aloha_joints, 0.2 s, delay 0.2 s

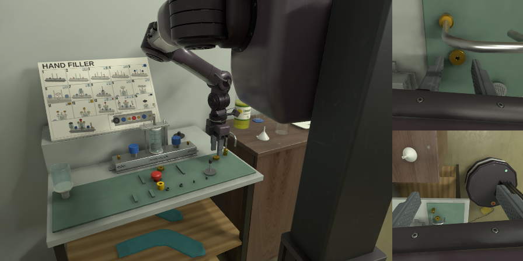R joints 153 57 -147 115 -78 26 -151, 420 -332 363, -1 0 -100, -96 -26 1, 110. L joints 80 6 -116 73 -61 -3 76, 467 12 53, 0 0 -100, -99 -13 0, 40. Torso joints 840. Camera -404 382 531, 88 -28 -39, -31 -95 1
[1.388, 0.112, -2.029, 1.281, -1.065, -0.047, 1.328, 0.36, 2.665, 1.003, -2.569, 2.010, -1.364, 0.461, -2.629, 1.00, 0.840]

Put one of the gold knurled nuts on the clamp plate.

[1.351, 0.094, -2.044, 1.229, -1.037, -0.053, 1.302, 0.36, 2.665, 1.003, -2.569, 2.009, -1.364, 0.461, -2.630, 1.00, 0.840]
